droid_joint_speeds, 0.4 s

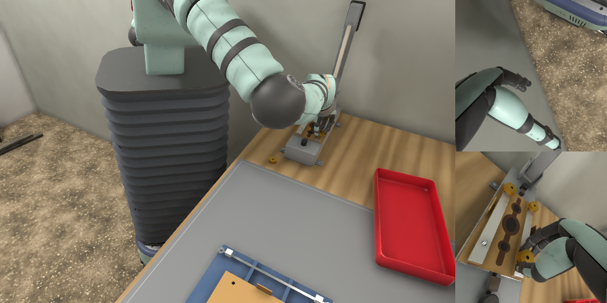R joints 32 64 -58 112 52 -47 46, 420 -227 838, -1 -1 -100, 85 52 -1, 16, tips 13 24 104, 21 53 105, 5 54 105. L joints -28 10 0 51 0 -30 0, -103 383 500, -68 30 -67, -70 -1 71, 81, tips 13 10 103, 18 -89 104, 3 -89 105. Torso joints 310. Base. Camera -2 -906 1366, 15 75 -64, 98 -17 3

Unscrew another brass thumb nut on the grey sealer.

[0.66, 0.08, -0.66, -0.52, 2.40, 0.34, -3.30, 0.96, -0.001, -0.023, 0.010, 0.002, 0.013, 0.003, 0.000, 0.010, 0.004, -0.01, 0.00, 0.00, 0.02, 0.00, -0.01, 0.00, 0.00, 0.000, 0.000, 0.000, 0.000, 0.000, 0.000, 0.000, 0.000, 0.000, -0.001, 0.000, 0.000, 0.000]
